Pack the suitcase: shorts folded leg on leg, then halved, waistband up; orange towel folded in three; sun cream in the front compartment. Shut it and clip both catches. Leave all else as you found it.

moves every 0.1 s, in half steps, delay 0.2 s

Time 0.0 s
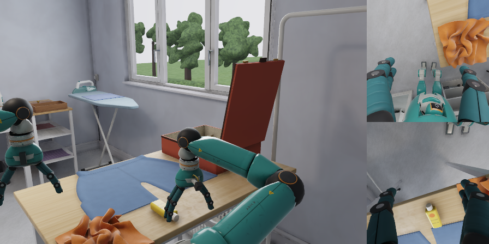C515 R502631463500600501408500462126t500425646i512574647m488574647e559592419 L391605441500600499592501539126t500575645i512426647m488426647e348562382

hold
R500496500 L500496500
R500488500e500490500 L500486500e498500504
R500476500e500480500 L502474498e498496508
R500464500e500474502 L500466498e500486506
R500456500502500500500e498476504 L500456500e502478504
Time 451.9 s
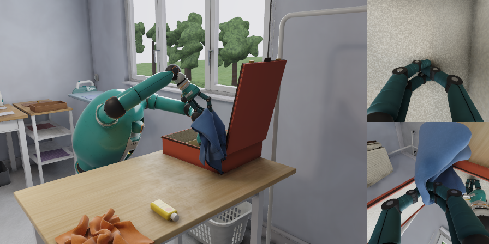C515 R525579589566575498436557551002t500482645i512500645m488504648e427569562 L531657639525593473428499430000t500495639i512498645m488511637e510607729

hold
hold
hold
hold
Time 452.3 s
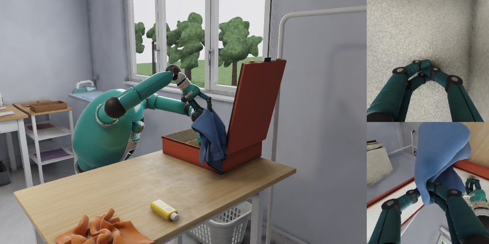C515 R525579589566575498436557551002t500482644i512500645m488504648e427569562 L531657639525593473428499430000t500495639i512498645m488511637e510607729

hold
hold
hold
hold
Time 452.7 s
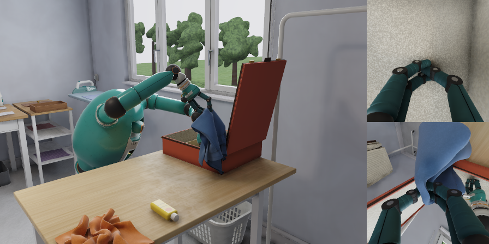C515 R525579589566575498436557551002t500482644i512500645m488504648e427569562 L531657639525593473428499430000t500495639i512498645m488510637e510607729

hold
hold
hold
hold
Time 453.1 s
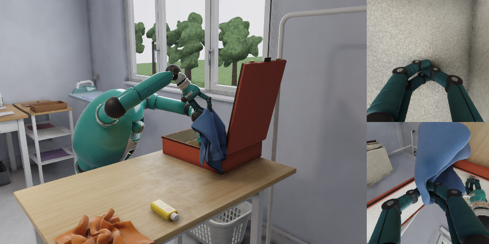C515 R525579589566575498436557551002t500482644i512500645m488504648e427569562 L531657639525593473428499430000t500495639i512498645m488510637e510607729

hold
hold
hold
hold
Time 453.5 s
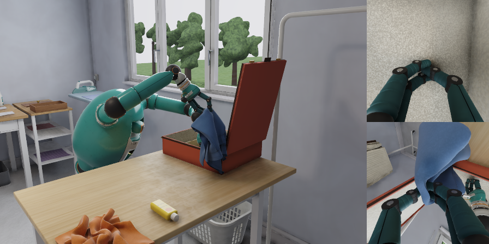C515 R525579589566575498436557551002t500482644i512500645m488504648e427569562 L531657639525593473428499430000t500495639i512498645m488510637e510607729

hold
hold
hold
R498506498502500498500
R496518498
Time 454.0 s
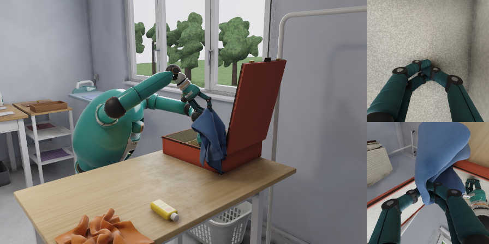C515 R525579589566575498436557551002t500482644i512500645m488504648e427569562 L531657639525593473428499430000t500495639i512498645m488511637e510607729

R492532498
R490540500
R486540498
R484538498502500502500i500480489
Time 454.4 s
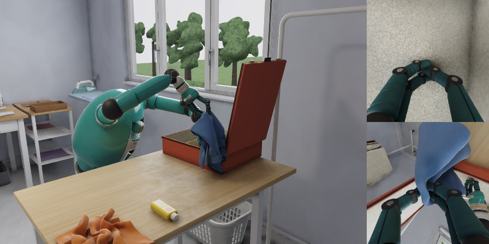C515 R522585589567575498437558552002t500482644i512500645m488502647e423571560 L531657639525593473428499430000t500495639i512498645m488510637e510607729

R480534499502502504500
R476530501500504508500
R470526501500504510500
R466522501500502510500
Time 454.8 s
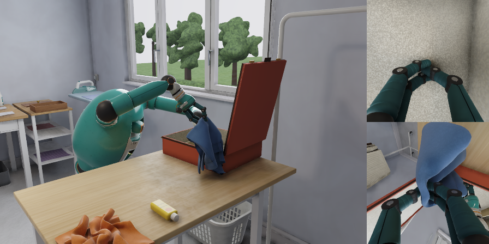C515 R518591589565576498436556553002t500482644i512501646m488502647e418572558 L531657639525593473428499430000t500495639i512498645m488510637e510607729

R462520501500502508500
R460520503500504508500
R460522503500504510500
R464522503500502510500
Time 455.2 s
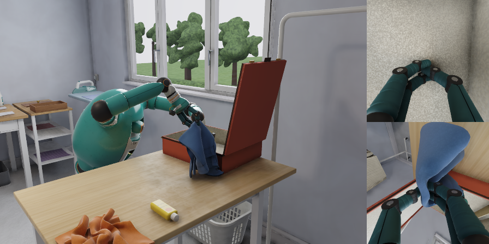C515 R509596590560580496434552555002t500482644i512501646m488502647e412571557 L531657639525593473428499430000t500495639i512498645m488510637e510607729

R466524503500502510500
R468526501500502510500
R470528501500500510500
R470528501500500510500
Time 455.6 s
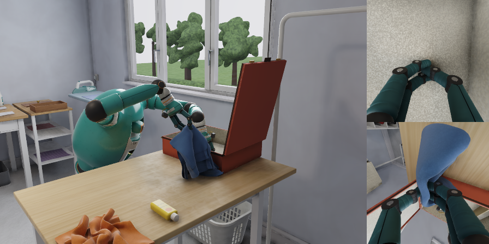C515 R499602591553584495431546556002t500482644i512501646m488502647e407571557 L531657639525593473428499430000t500495639i512498645m488510637e510607729

R470528503500502510500
R470530503500502510500
R472530503500500510500
R474530503500500512500
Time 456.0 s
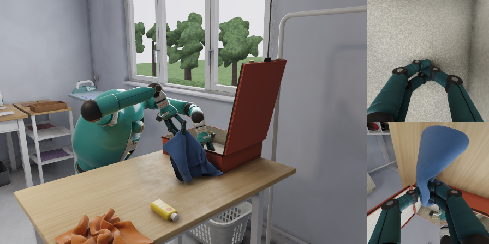C515 R491608592547588495429542557002t500482644i512501646m488501647e403571556 L531657639525593473428499430000t500495639i512498645m488510637e510607729

R474532503500500512500
R474534503500502510500
R476534503500502510500
R478534503498500510500
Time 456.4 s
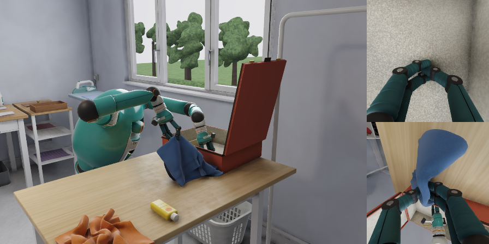C515 R485615593540591494426536557002t500483644i512501646m488501647e400571556 L531657639525593473428499430000t500495639i512498645m488510637e510607729

R480536503498500510500
R480536503500502510500
R480536505500502510500
R482538505500502510500
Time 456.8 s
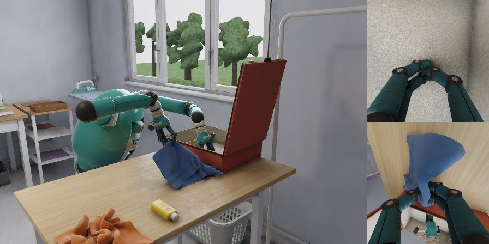C515 R480622594535594494425532558001t500483644i512501646m488501647e398571556 L531657639525593473428499430000t500495639i512498645m488510637e510607729

R482538505500502510500
R482540503500502508500
R484540502500500508500
R484540502500500510500
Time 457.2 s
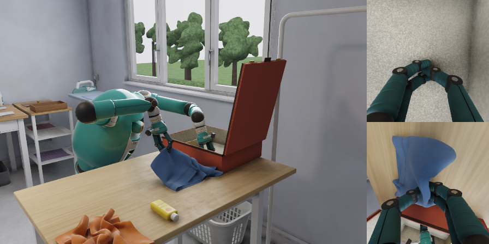C515 R475631595528596493423526559001t500483644i512502646m488501646e398572556 L531657639525593473428499430000t500495639i512498645m488510637e510607729

R486540504500502510500
R484542504498502510500
R484542504498502508500
R484540502498502508500
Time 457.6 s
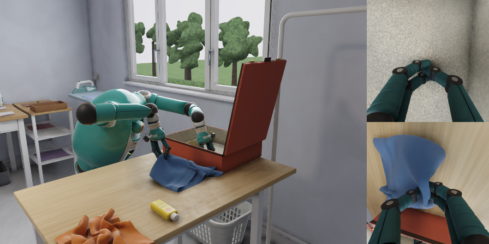C515 R470640596521597492422522559002t500482644i512501646m488501646e400574555 L531657639525593473428499430000t500495639i512498645m488511637e510607729

R484540502500502508500e508506500
R484542502500502508500e508504500
R488538502498502506500
R488534502498502506500
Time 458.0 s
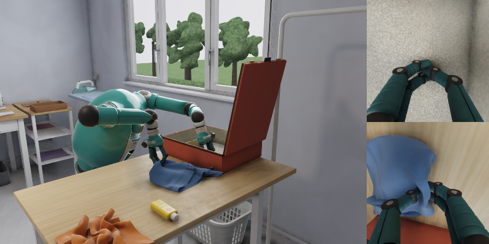C515 R467648597517598491422519560002t500482644i512501646m488501646e401576555 L531657639525593473428499430000t500495639i512498645m488510637e510607729

R490526502
R492518500500502504500
R496512500
R498506500
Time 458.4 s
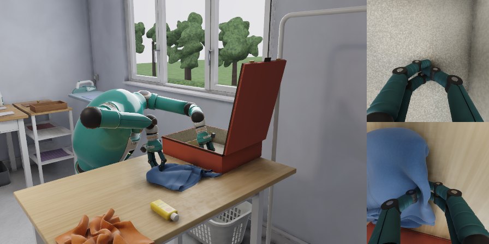C515 R465653597515598490423518561002t500482644i512502646m488501646e403578555 L531657639525593473428499430000t500495639i512498645m488510637e510607729

hold
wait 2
R502500498500500500500
hold
R502502500
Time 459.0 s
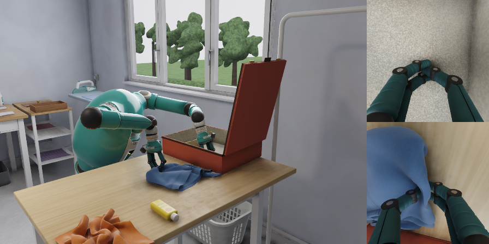C515 R466653597515598490423518561002t500482644i512502646m488501646e403578555 L531657639525593473428499430000t500495639i512498645m488510637e510607729

hold
hold
R500502498
hold
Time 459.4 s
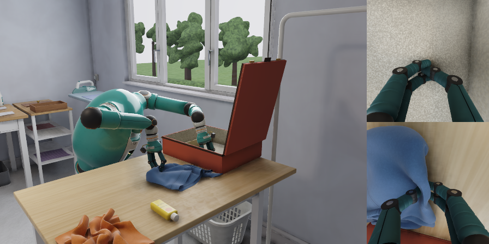C515 R466653597515598490423518561002t500482644i512502646m488501646e403578555 L531657639525593473428499430000t500495639i512498645m488510637e510607729

Rt500518492i500489493m500489493
Rt500505498i500507498m500507498
Rt500495501i500520500m500520500
Rt500493501i500520500m500521500
Rt500493501i500518500m500519500
Rt500496501i500507500m500509500
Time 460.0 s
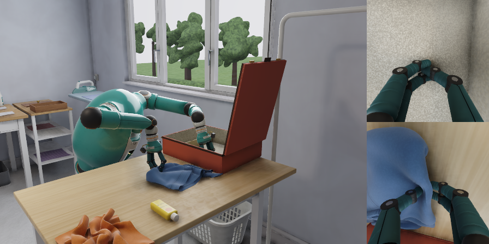C515 R465653597515598490423518561025t500477645i512520646m488520646e403578555 L531657639525593473428499430000t500495639i512498645m488510637e510607729

Rt500499500i500501500m500501500
hold
Rt500501500
hold
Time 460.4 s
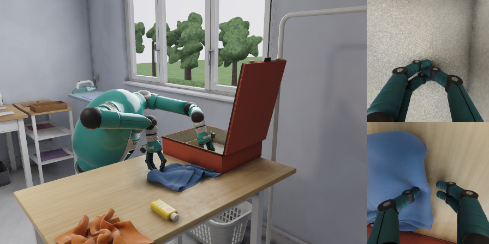C515 R465653597515598490423518561031t500475645i512524646m488524646e403578555 L531657639525593473428499430000t500495639i512498645m488510637e510607729

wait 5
R502490500500500502500t500491500i500509500m500509500
R502476498t500490500i500510500m500510500
R504464498
R510460498502502502500
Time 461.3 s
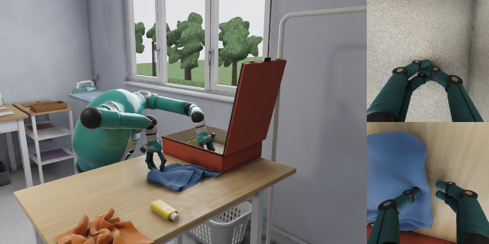C515 R465651597514598490423517561038t500472645i512527646m488527646e403577555 L531657639525593473428499430000t500495639i512498645m488510637e510607729

R518462495
R526470495504502502500
R536476495506504502500
R548476493506504502500
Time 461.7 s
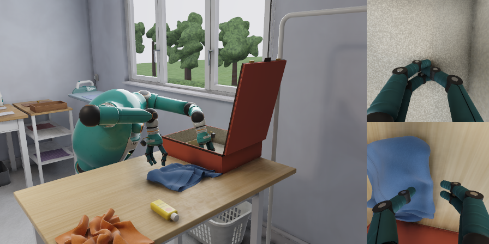C515 R467642597514599491423516562050t500466645i512533646m488533646e403575555 L531657639525593473428499430000t500495639i512498645m488510637e510607729

R556478490504504502500
R560482490504504500500
R566484490506504500500
R570486488506502502500
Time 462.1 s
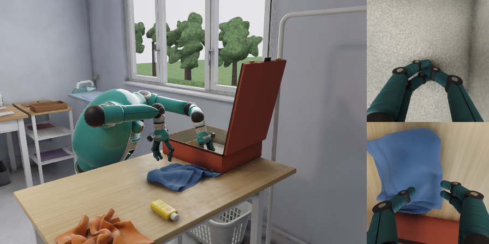C515 R477637596512599495425513565050t500466645i512533646m488533646e411577556 L531657639525593473428499430000t500495639i512498645m488510637e510607729

R570488486504502502500e548506509
R570492488504504500500
R568494488504504500500
R564498486506504500500
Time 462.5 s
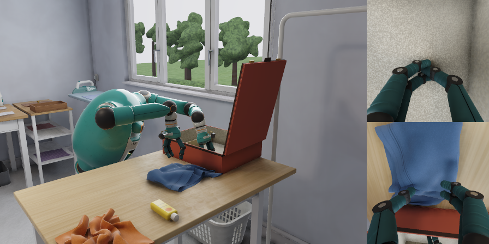C515 R493633593512599499427509567050t500466645i512533646m488533646e422579558 L531657639525593473428499430000t500495639i512498645m488510637e510607729

R562502486
R560504488504502502500
R558506486504502504500
R560510484504504502500
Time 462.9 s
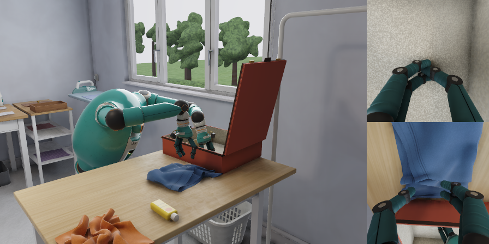C515 R506633591511599503428506569050t500466645i512533646m488533646e432582561 L531657639525593473428499430000t500495639i512498645m488510637e510607729

R560512484504504502500
R560512484504502502500
R560512484504502502500
R558514484504502502500
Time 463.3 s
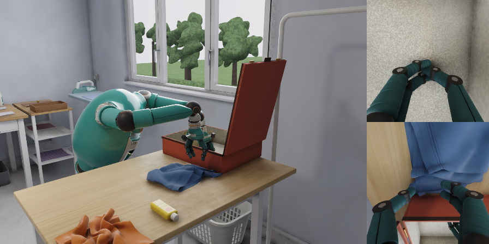C515 R517634588509599506429502571050t500466645i512533646m488533646e442585566 L531657639525593473428499430000t500495639i512498645m488510637e510607729

R556518484504502502500
R552520483502502502500
R544522485502502502500
R536522487
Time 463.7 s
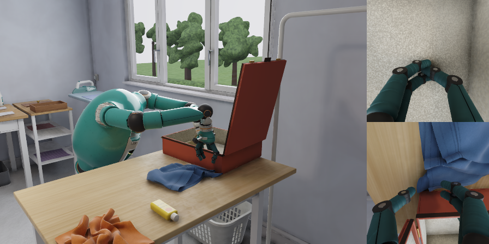C515 R530637584507599510430498572050t500466645i512533646m488533646e453588574 L531657639525593473428499430000t500495639i512498645m488510637e510607729

R528522489
R520520493
hold
hold
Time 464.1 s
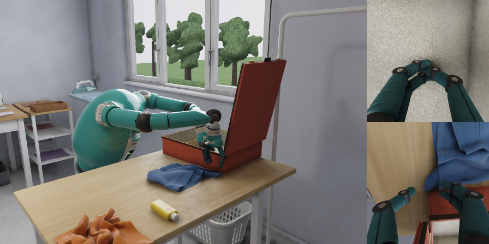C515 R535641582506599510431497572050t500466645i512533646m488533646e458590579 L531657639525593473428499430000t500495639i512498645m488510637e510607729

hold
R504504498
Rt500504500i500496500m500497500
R504508500500502500500t500505500m500496500
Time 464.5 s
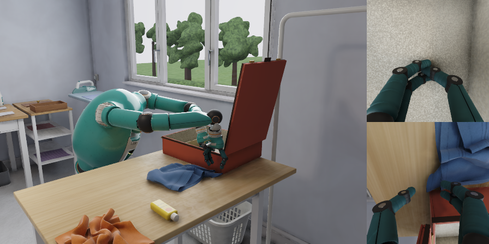C515 R535642582506599510431497572050t500466645i512533646m488533646e458590579 L531657639525593473428499430000t500495639i512498645m488510637e510607729

R504514502i500495500m500496500
R504520504500502500500t500503499i500498500
R506522506498504502500t500511498i500492499m500492499
R506524506t500503500i500498500m500498500
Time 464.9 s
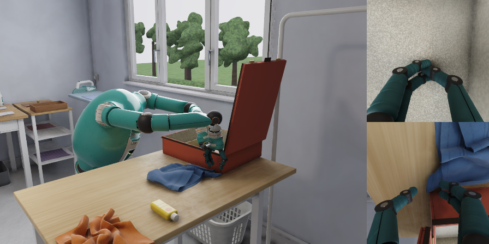C515 R536644583507599510432497573041t500471645i512529646m488529646e458591579 L531657639525593473428499430000t500495639i512498645m488510637e510607729

R504526506500504500500t500498501i500500501
R504526504500504500500i500503501m500502501
R504526502
R504526502500502502500
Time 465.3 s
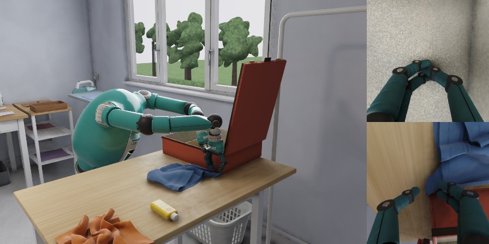C515 R536649584507599509434498575038t500472645i512527647m488527646e458593579 L531657639525593473428499430000t500495639i512498645m488510637e510607729

R504526502t500499500
R506524500
R504522500
R504516498
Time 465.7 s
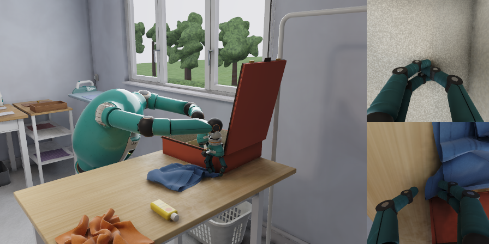C515 R536653585506599509435497576039t500471646i512528647m488528647e459595580 L531657639525593473428499430000t500495639i512498645m488510637e510607729

R504512498
hold
hold
hold
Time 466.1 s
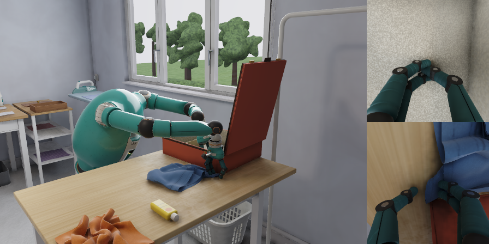C515 R536655585506599509435497576040t500471646i512528647m488528647e459596580 L531657639525593473428499430000t500495639i512498645m488510637e510607729

hold
R504506500
R504508500
Ri500500499
R504508498
hold
R504508498
